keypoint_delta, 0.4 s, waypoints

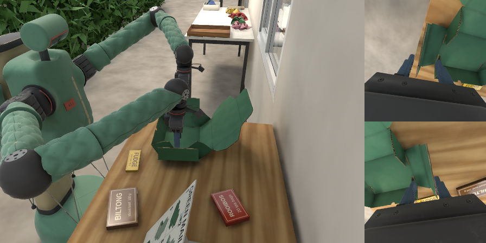R -18 605 831, 1 100 2, -8 2 -100, 46. L 9 604 1218, 0 100 -1, -7 -1 -100, 54. Base. Camera 753, 0 53 85, 100 0 0

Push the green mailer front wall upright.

R435488544566488498510504531 L519485482462497487550501490 B500500500
